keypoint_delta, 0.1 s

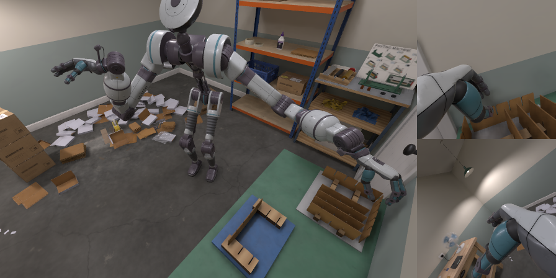R -703 351 853, -65 22 -73, -75 -7 65, 119, tips 21 -14 152, 30 130 154, 6 130 155. L 654 677 387, 5 83 -55, -65 45 61, 30, tips 22 -33 153, 30 -83 155, 5 -83 154. Base. Camera 793, -2 67 74, 100 3 0

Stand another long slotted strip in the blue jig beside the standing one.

R500500500 L500505500502500498502500499t500500500i500500500m500500500 B500500500
